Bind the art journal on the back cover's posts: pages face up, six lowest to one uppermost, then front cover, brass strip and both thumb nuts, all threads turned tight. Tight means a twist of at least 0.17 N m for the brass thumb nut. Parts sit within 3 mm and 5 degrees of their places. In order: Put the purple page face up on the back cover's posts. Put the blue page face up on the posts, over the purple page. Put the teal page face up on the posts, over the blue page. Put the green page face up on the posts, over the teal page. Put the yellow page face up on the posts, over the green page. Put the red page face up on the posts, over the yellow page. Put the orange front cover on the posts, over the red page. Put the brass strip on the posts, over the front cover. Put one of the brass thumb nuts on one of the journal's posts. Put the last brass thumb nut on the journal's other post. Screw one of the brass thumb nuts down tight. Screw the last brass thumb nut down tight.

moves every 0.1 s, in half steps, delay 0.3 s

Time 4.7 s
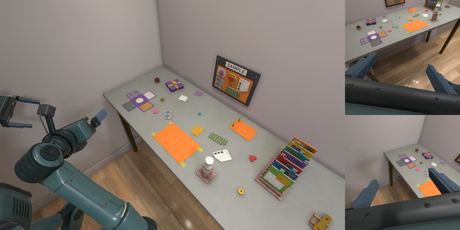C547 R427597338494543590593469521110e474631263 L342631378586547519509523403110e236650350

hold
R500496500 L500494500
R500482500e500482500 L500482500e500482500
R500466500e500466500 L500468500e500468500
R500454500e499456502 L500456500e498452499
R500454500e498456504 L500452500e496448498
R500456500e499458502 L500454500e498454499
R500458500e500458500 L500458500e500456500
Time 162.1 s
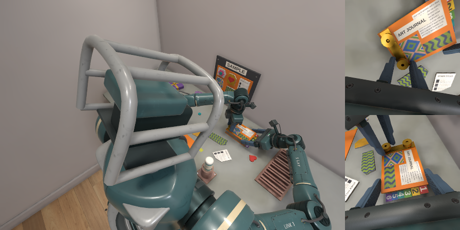C547 R590686381445557561575500566092e592646278 L570684392500600500508500400032e497642402

L499500502502394501500e499498502
L500500500502394501500
L500500500502392501500
L501502498502392501500e500498500
L500500500502394501500
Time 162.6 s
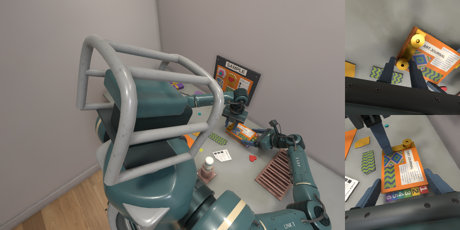C547 R590686381445557561575500566092e592646278 L570684392500600500589500455032e497643401

L499498502502400501500e500494504
L501500498500432500500
L502500501500476500489
L500502500498534499500
L500500500498582499500
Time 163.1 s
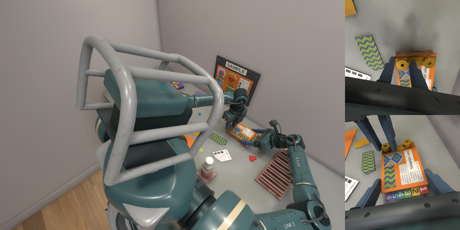C547 R590686381445557561575500566092e592646278 L570684392500600501588499547032e497643401

L502500501500602500500
L502500501500606500500
L502500501498606499496
L502500501498606499500
L502500501497608497500
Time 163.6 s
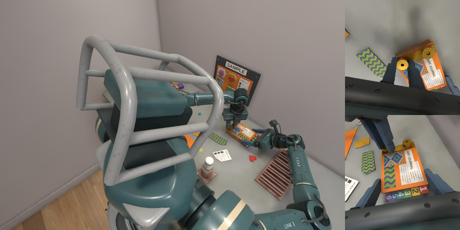C547 R590686381445557561575500566092e592646278 L570684392500600500600500494024e497641402

L502500501497606497500
L502500501498606499500
L502500501498608499500
L502500501496608498500
L502500501496606498500
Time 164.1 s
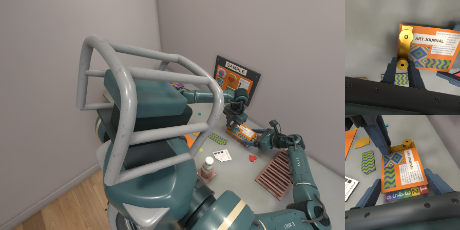C547 R590686381445557561575501566092e592646278 L570684392500600500548500412024e497636404

L500500500498606499500
L500500500498606499500
L502500501496606498500
L502500501496606498500
L501500503498606499500
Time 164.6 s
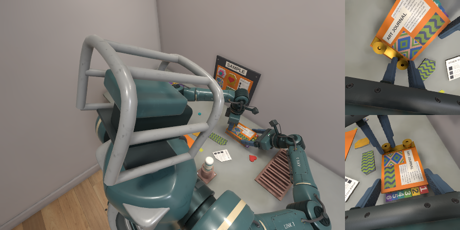C547 R590686381445557561575501566092e592646278 L570685392500600501451500413024e497633405

L501500503500606500500
L502500501500606500500
L502500501498606499500
L502500501498606499500
L502500501498606499500
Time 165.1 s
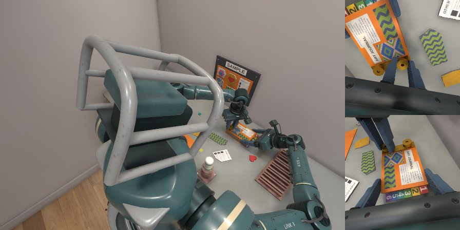C547 R590686381446557561575501566092e592646278 L570685392500600500400500495024e497630406

L502500501498606499500
L502500501498606499500
L502500501498606499500
L502500501499600497500
L502500501499568497500
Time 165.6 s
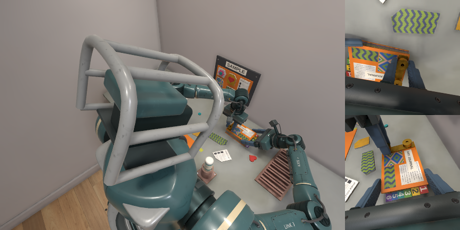C547 R590686381446557561575501566092e592646278 L570685392499600500443499582024e497628407

L502500501498532499500
hold
L502500501498502499500
hold
hold
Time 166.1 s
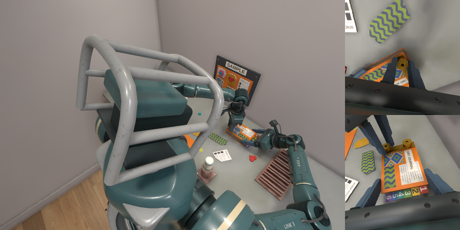C547 R590686381446557561575501566092e592646278 L570685392500600501502499600024e497626407

L502498501500454500510e499512497
L502498501500410500506
L500500500500392500500
L498502499500392500500
L500502500502394501500
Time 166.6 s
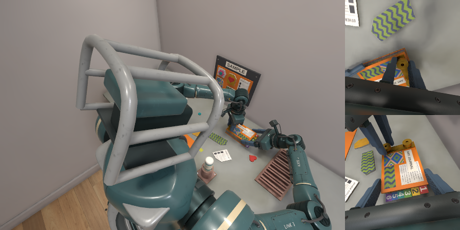C547 R590686381446557561575500566092e592646278 L570684392500600501480499598030e497627407

L500500500502394501500
L500500500500394500500
L500500500500396500500
L500500500502394501500
L501500498502394501500
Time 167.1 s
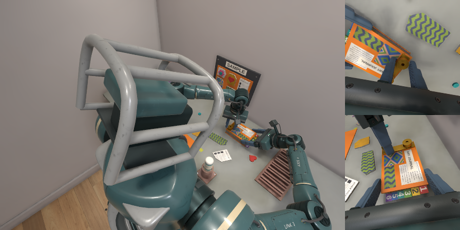C547 R590686381446557561575500566092e592646278 L570685392500600500406500534030e497629406

L500500500500394500500
L500500500500396500500
L500500500502396501500e500516496
L500500500502394501500
L498502499502394501500
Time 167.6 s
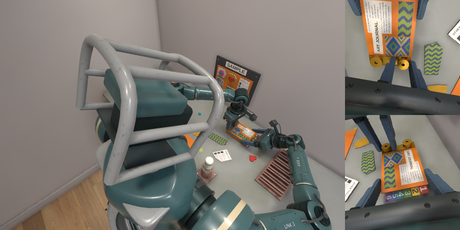C547 R590686381446557561575500566092e592646278 L570684392500600500421500439030e497631406

L500500500502394501500
L501500498500394500500
L500502500502394501500
L499502502502394501500
L500500500502394501500
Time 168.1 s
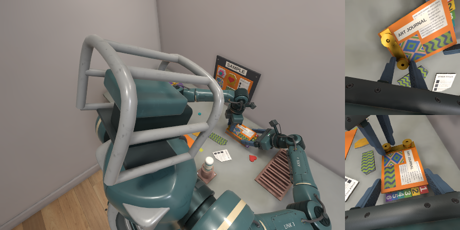C547 R590685381446557561575500566092e592646278 L570684392500600500509500400030e497634405

L500500500502394501500
L500500500500394500500e501520492
L500500500502394501500
L500500500502394501500
L500500500502394501500
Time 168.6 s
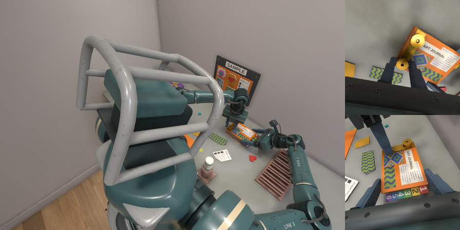C547 R590686381446557561575500566092e592646278 L570684392500600500589500455030e497637404

L500500500500402500500
L500502500500434500500
L500502500499476502491
L500500500500534500500
L500498500500582500500
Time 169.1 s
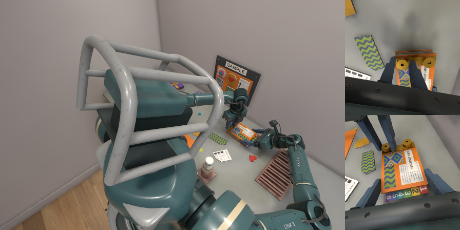C547 R590686381446557561575500566092e592646278 L570684392501600500589499546030e497642402

L500500500500602500500
L502500501498606499500
L502500501498608499496
L502500501498606499500
L502500501499606497500
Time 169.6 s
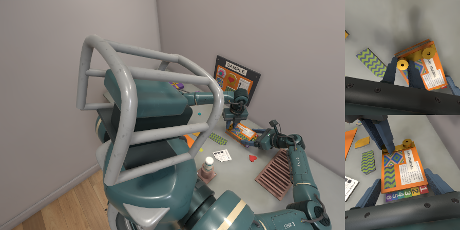C547 R590686381445557561575500566092e592646278 L570685392500600500600500493024e497640403

L502500501497606497500
L500500500496606498500
L502500501498606499500
L502500501498606499500e500498500
L502500501496606498500
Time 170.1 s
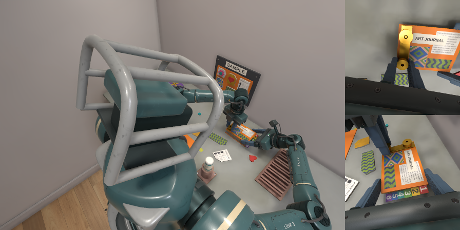C547 R590686381446557561575500566092e592646278 L570685392500600500547500412024e497636405

L500500500496604498500
L500500500496606498500
L500500500498606499500
L500498500498606499500
L502498501498606499500
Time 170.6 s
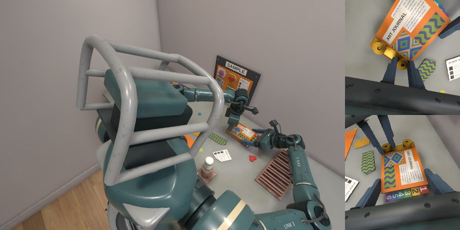C547 R590686381445557561575501566092e592646278 L570685392500600500451500413024e497633405

L502498501497608501500
L500498500497606501500
L500498500498606499500
L500500500498606499500
L502498501498606499500
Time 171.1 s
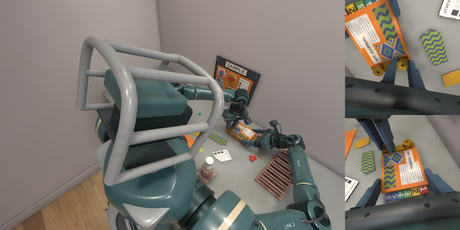C547 R591686381446557561575501566092e592646278 L570685392500600500400500496024e497630406

L502498501498606499500
L502498501498606499500
L502498501498606499500
L502498501498600499500
L502498501499566497500
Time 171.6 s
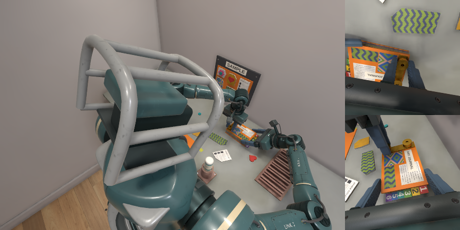C547 R590686381446557561575500566092e592646278 L570685392500600500435500576024e497628407

L502498501499532497500
hold
hold
hold
L500498500498454499510
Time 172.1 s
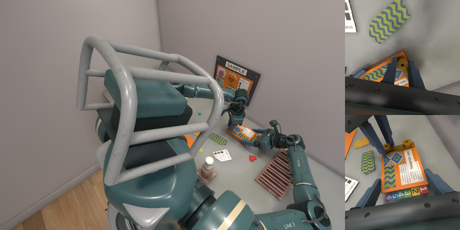C547 R591686381446557562575501566092e592646278 L570685392500600501502499600024e497627407

L500498500500410500507
L500500500500394500500
L500502500500394500500e499516497
L500502500500392500500
L499502497500394500500
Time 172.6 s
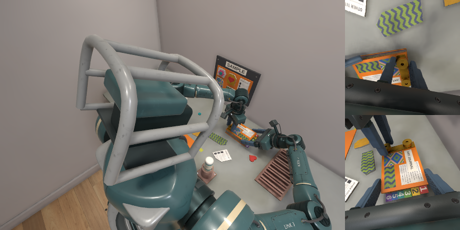C547 R590685381446557562575500566092e592646278 L570685392500600501460499592030e497627407

L498500499502394501500
L499500502502394501500
L500500500500394500500
L500500500500392500500
L500500500502394501500
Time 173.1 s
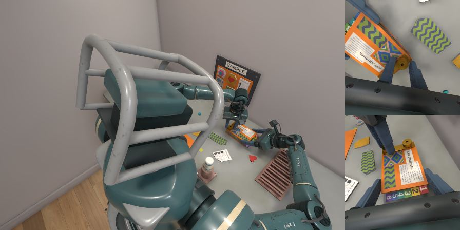C547 R590685381446557561575500566092e592646278 L570685392500600500401500515030e497630406

L500502500502394501500
L500500500500392500500
L500500500500394500500
L500500500502394501500e500514496
L501500498502394501500
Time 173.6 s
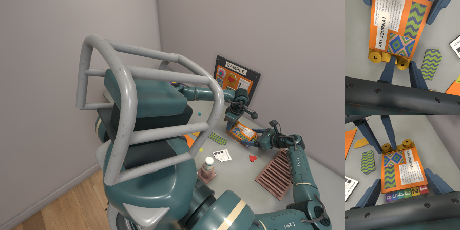C547 R590685381446557561575500566092e592646278 L570685392500600500436500424030e497632406

L501500498502394501500
L500500500500394500500
L500502500500394500500
L500500500501394503500
L500500500501394503500e502518490
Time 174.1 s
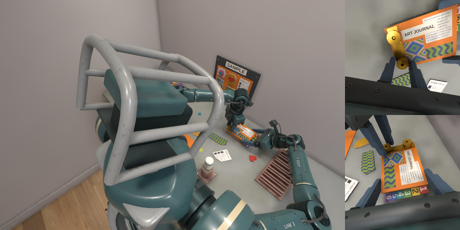C547 R590685381446557561575500566092e592646278 L570685392500600500530500405030e497635405

L500500500502392501500
L500502500502394501500
L500500500502394501500
L500500500502392501500
L500500500502400501500
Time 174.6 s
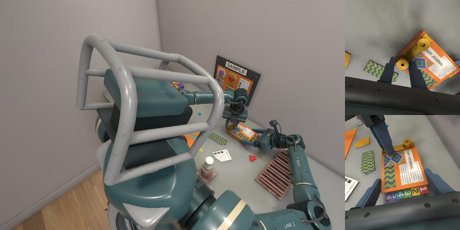C547 R590685381446557561575500566092e592646278 L570684392500600500597500475030e497639403

L500502500500434500500
L500500500500476500490
L500500500500534500500
L500500500500584500500
L500500500498604499500
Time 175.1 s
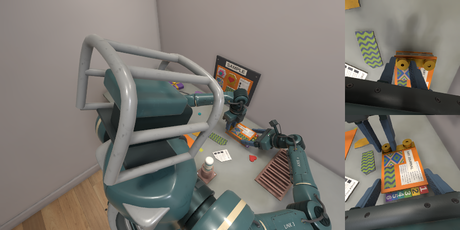C547 R590685381446557561575500566092e592646278 L570685392501600500585500552030e497642402

L500500500498606499500
L500500500498606499496
L500500500498606499500
L500500500498606499500
L502502501498606499500e497496503
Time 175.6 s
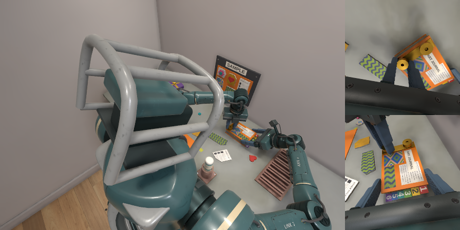C547 R590685381446557561575500566092e592646278 L570685392500600500597500475024e497639403

L502502501496606498500
L502502501496606498500
L500500500496606498500
L500500500496608498500
L500500500496606498500
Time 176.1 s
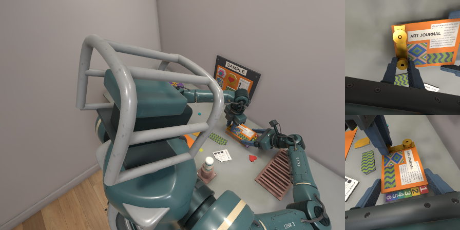C547 R590686381445557561575500566092e592646278 L570685392499600500530501405024e497636404

L500500500498606499500
L500500500498606499500
L502500501497606501500
L502500501497606501500
L502500501498606499500
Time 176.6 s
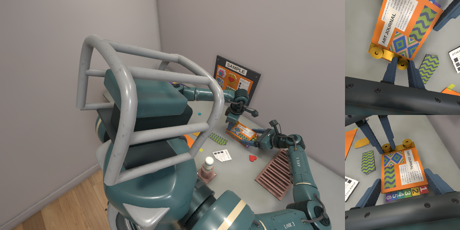C547 R590686381445557561575501566092e592646278 L570685392500600501435500424023e497632406

L500500500498606499500
L500500500498608499500
L502500501497606501500
L502500501498606499500
L502500501498606499500
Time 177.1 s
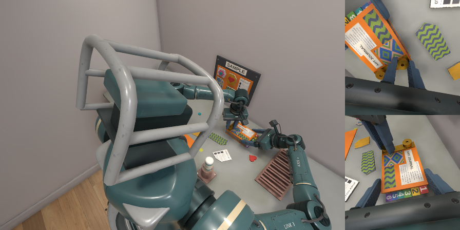C547 R590686381446557561575501566092e592646278 L570685392500600501401500515023e497629406

L502500501498606499500
L502500501498606499500
L502500501498600499500
L502500501498568499500
L502500501498532499500
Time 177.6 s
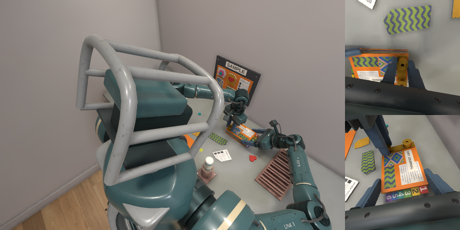C547 R590686381446557561575501566092e592646278 L570685392499600501460499592023e497627407

hold
hold
hold
L502498501499454497510
L500498500499410497507e497514501
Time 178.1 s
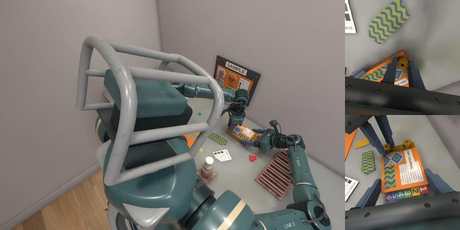C547 R590686381446557561575501566092e592646278 L570685392499600501502499600023e497626407

L500500500500394500500
L500502500500392500500
L501500498500392500500
L500502500500394500500
L500502500502394501500
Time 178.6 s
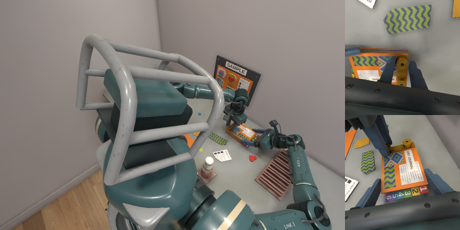C547 R590686381446557561575500566092e592646278 L570685392500600501442499582030e497628407

L500500500502394501500
L500498500500394500500
L500500500500392500500
L500502500502394501500
L500500500502394501500
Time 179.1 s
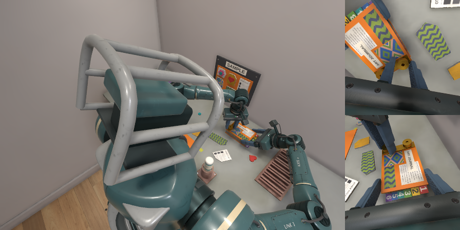C547 R590686381446557561575500566092e592646278 L570685392500600500400500495030e497630406

L500500500500394500500e499516497
L498500499500394500500
L500500500502392501500
L500500500502392501500
L500500500502394501500
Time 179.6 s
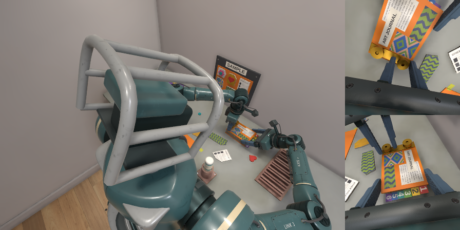C547 R590686381446557561575500566092e592646278 L570685392500600500452500413030e497632406

L500500500502394501500
L500500500502394501500
L500502500500394500500e501518494
L500500500500394500500
L500500500502394501500
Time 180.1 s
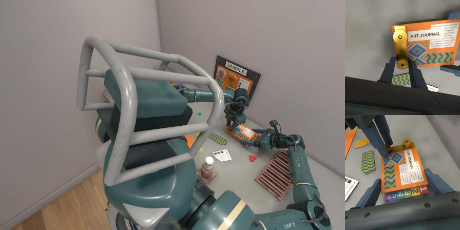C547 R590685381446557561575500566092e592646278 L570685392500600500549500413030e497635405

L500500500502394501500
L500500500502394501500
L500502500501392503500
L500502500499398502500
L500500500500432500500
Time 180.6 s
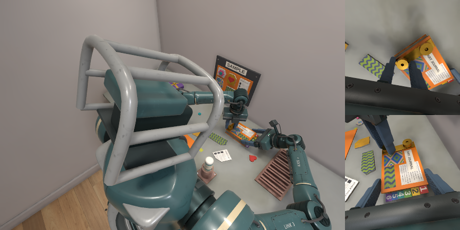C547 R590685381446557561575500566092e592646278 L570685392501600500600499495030e497639404

L500500500500478500488
L500500500500536500500
L500500500500582500500e501492503
L500500500498602499500
L500500500498608499500
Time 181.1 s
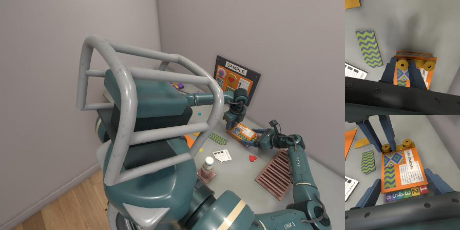C547 R590685381445557561575500566092e592646278 L570685392500600500587500549024e497641402

L500500500499608497493
L502500501499606497504
L502500501498604499500
L502500501496606498500
L500500500496608498500
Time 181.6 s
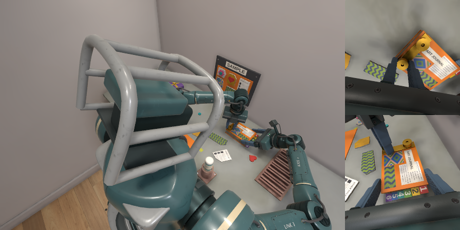C547 R590685381446557561575500566092e592646278 L570685392500600500589500455023e497638404

L500500500496606498500
L500500500496606498500
L500500500496606498500
L500500500496606498500
L500500500497606501500
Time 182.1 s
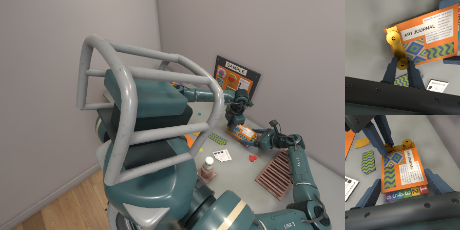C547 R590686381445557561575501566092e592646278 L570685392499600501510501400023e497634405

L500500500497606501500
L500500500497608501500
L502500501497606501500
L502500501497606501500e501500498
L502500501498608499500
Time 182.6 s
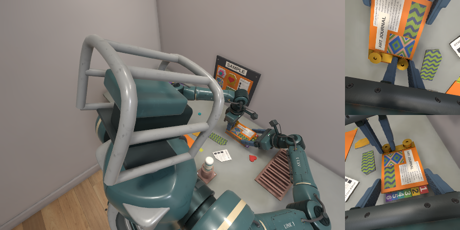C547 R590686381445557561575501566092e592646278 L570685392500600501421500439023e497631406

L500500500498606499500
L502500501498606499500
L502500501498606499500
L502500501498608499500
L502500501498606499500
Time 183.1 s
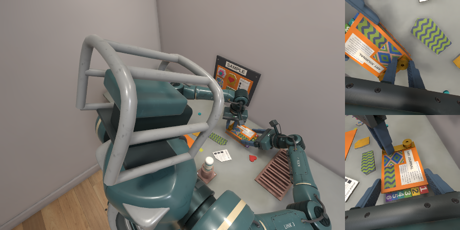C547 R590686381446557561575501566092e592646278 L570685392500600500406500534023e497630406

L502500501498606499500
L502500501496600498500
L502500501496566498500
L502500501498532499500
hold
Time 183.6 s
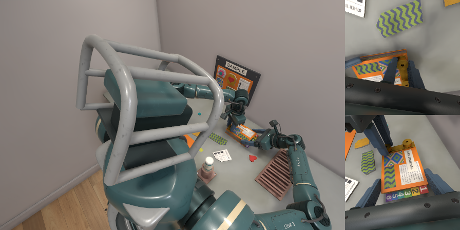C547 R590686381446557561575501566092e592646278 L570685392499600501470499595023e497627407

hold
hold
L502498501498454499510
L502498501500410500507
L500500500500394500500
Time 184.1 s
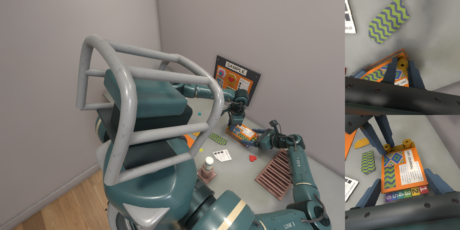C547 R590686381446557561575501566092e592646278 L570685392500600501502499600023e497627407

L499502497500394500500
L500500500500394500500
L500500500502394501500
L500500500502392501500e499512497
L500500500500394500500
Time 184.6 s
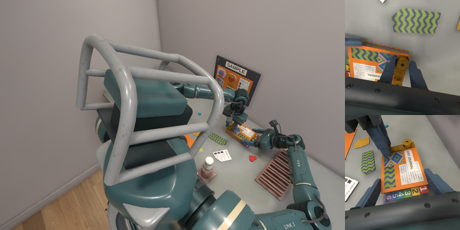C547 R590686381446557561575500566092e592646278 L570685392500600500435500576030e497628407

L500502500500394500500
L500500500502394501500
L500500500502394501500
L500500500502394501500
L500500500502394501500
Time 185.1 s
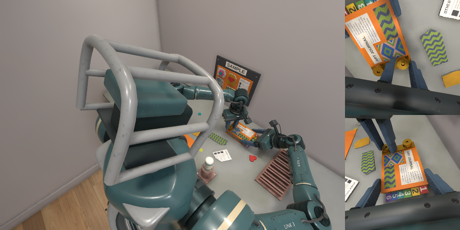C547 R590686381446557561575500566092e592646278 L570685392500600500403500475030e497630406

L501500498500394500500e500516496
L500500500500394500500
L500502500502394501500
L500500500502394501500
L500500500502394501500
